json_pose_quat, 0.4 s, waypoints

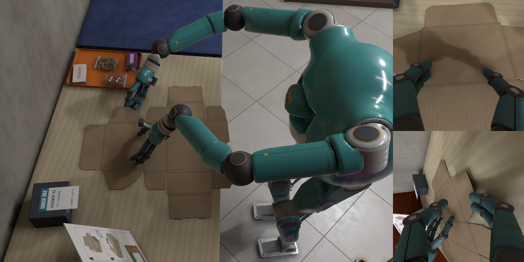R 702 -188 46, 51 61 -61, -28 -55 -78, 42, tips 0 -29 145, 12 28 146, -12 32 147. L 668 -14 21, 63 -3 -77, -11 -99 -5, 99, tips 0 57 146, 12 -57 147, -12 -62 146. Base. Camera 552 753 1171, -7 -58 -81, -100 5 4
{"right": {"position": [0.702, -0.188, 0.046], "rotation": [0.403, -0.862, 0.248, -0.179], "gripper": 0.042, "thumb": [0.000, -0.029, 0.145], "index": [0.012, 0.028, 0.146], "middle": [-0.012, 0.032, 0.147]}, "left": {"position": [0.668, -0.014, 0.021], "rotation": [0.005, -0.940, 0.058, -0.336], "gripper": 0.099, "thumb": [0.000, 0.057, 0.146], "index": [0.012, -0.057, 0.147], "middle": [-0.012, -0.062, 0.146]}, "base": [0.000, 0.000, 0.000]}

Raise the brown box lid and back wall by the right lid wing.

{"right": {"position": [0.704, -0.184, 0.045], "rotation": [0.410, -0.859, 0.248, -0.179], "gripper": 0.026, "thumb": [0.000, -0.029, 0.146], "middle": [-0.012, 0.020, 0.144]}, "left": {"position": [0.665, -0.012, 0.004], "rotation": [0.013, -0.943, 0.066, -0.325], "gripper": 0.098, "index": [0.012, -0.058, 0.147], "middle": [-0.012, -0.058, 0.147]}}
